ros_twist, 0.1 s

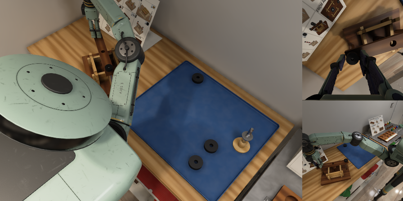R 591 525 198, 0 0 -100, -71 -70 0, 41. Base. Camera 54 -348 1046, 42 39 -82, 70 -71 2

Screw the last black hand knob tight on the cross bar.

twist: {linear: {x: 0.000, y: 0.003, z: -0.007}, angular: {x: -0.06, y: -0.06, z: 1.98}}
gripper: {position: 0.041}
cmd_vel: {linear: {x: 0.000, y: 0.000}, angular: {z: 0.00}}
